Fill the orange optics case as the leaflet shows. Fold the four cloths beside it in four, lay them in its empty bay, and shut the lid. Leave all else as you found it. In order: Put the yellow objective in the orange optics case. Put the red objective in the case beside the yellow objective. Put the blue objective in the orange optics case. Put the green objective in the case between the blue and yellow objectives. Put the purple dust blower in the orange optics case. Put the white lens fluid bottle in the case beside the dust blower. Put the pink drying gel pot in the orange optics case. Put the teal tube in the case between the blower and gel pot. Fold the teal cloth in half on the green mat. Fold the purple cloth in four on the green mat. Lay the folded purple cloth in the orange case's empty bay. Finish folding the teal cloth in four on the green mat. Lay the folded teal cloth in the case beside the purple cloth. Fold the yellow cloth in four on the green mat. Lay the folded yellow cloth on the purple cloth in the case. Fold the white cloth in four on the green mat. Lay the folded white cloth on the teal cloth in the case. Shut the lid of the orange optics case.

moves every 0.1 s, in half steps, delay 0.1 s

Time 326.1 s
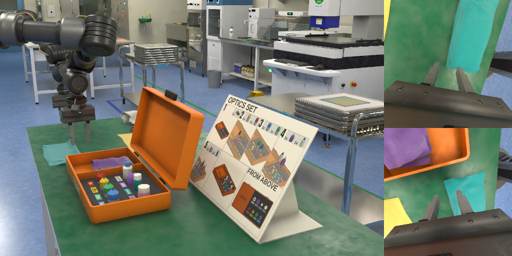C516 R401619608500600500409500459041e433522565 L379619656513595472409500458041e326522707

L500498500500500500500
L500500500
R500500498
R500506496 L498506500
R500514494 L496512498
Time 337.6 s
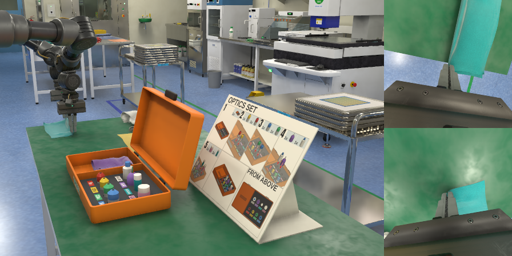C516 R374631683500600499409500459003e400526641 L351630734513595471409500459002e291527741

hold
R502500500500500500504 L502498500500500500510
R504500500500500500512 L504498502500500500512
R506498502 L506500502
R508498504500500500513 L508500502502500500518
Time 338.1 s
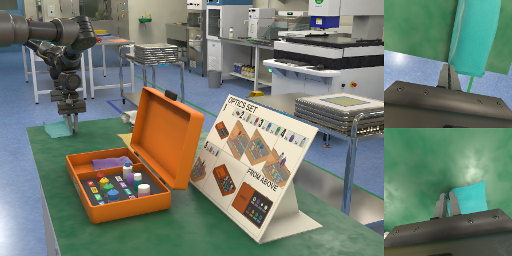C516 R374631683500600499409500459015e400526641 L351630735513595471409500459009e291527741

R510498506 L510500504
R512500506500500500506 L512500506500500500507
R514500506 L514502506
R516502506 L516504506
R518502506 L518506506
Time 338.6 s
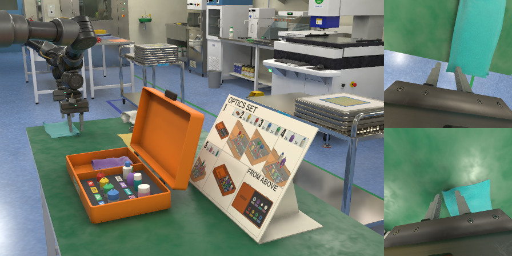C516 R377631684500600499409500459034e400526641 L354630736513595472409500459034e294528739

R518502506 L518502508
R514490504 L514488510
R510474502 L506474510
R504464500 L500466508
R500464496 L496466506
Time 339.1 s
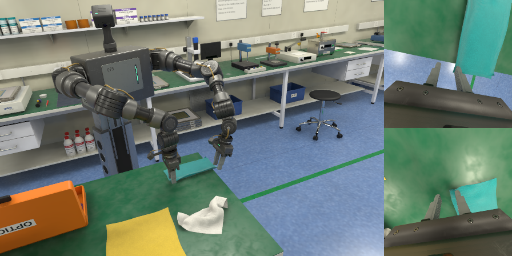C525 R466685507499600500462500593034e419580489 L519684529471595488463500593034e520584589

R496472500 L506472502
R498484498 L504482502
R500494498
hold
hold
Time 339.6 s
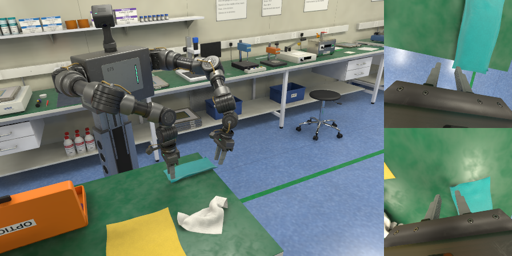C525 R465679507500600500462500593034e418576488 L520679529471595488463500593034e521579590

hold
R494498502500496500500e500490500 L500498502502496502503
R488494502500490500500 L500498504502492504504
R480490503500482500500 L502498510504484508500
R472486503500476500500 L505498516506478510500
